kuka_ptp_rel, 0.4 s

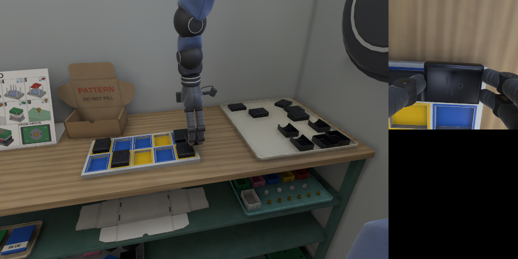R joints 6 132 -74 126 -18 8 11, 182 -769 84, -1 0 -100, 5 100 0, 72, tips 0 -48 176, 15 46 177, -15 46 177. Torso joints 736. Base. Camera 337 -80 498, -20 -85 -49, -97 24 -2

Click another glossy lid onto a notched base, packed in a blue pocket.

PTP_REL {A1 -3.46, A2 -4.37, A3 13.18, A4 -3.38, A5 -7.48, A6 0.86, A7 5.90}
GRIP(56.5)
